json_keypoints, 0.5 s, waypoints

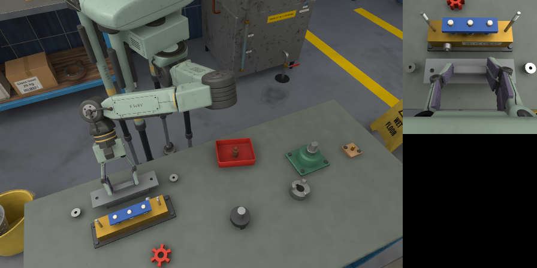R 463 -407 922, 54 -20 -82, -36 -93 0, 70. Base. Camera 958 -509 1670, -48 43 -77, 68 73 -2
{"arm": {"points": [398.6, -382.6, 1019.7, 479.2, -365.3, 921.6, 447.1, -449.0, 921.5]}, "base": [0.0, 0.0, 0.000]}

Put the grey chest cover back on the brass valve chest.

{"arm": {"points": [400.6, -383.4, 1077.5, 479.1, -371.5, 979.5, 451.3, -444.0, 979.1]}}
